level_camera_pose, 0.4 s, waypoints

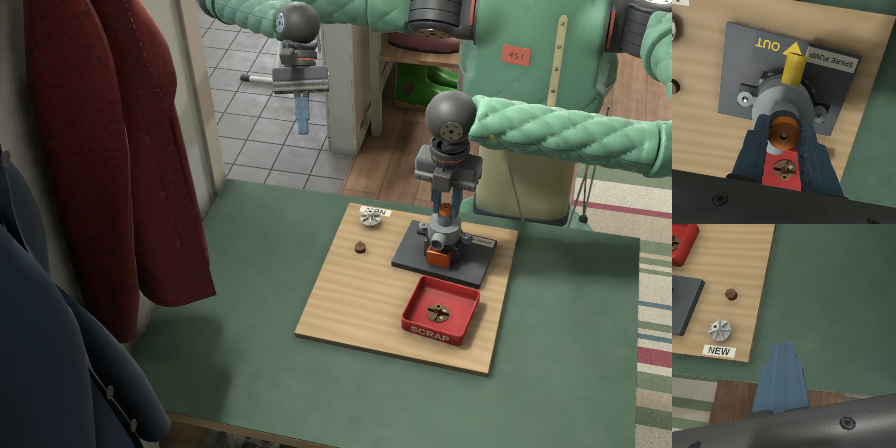R -115 1050 1381, 1 74 -67, -100 0 -2, 0. L 153 1083 1168, 0 100 0, 92 0 -38, 25. Base. Camera 2052, -3 69 72, 100 5 0
R471763595501574433400500498000 L538771542500600500592500462025 B500500500

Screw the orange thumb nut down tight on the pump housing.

L538771542500600500539500408017
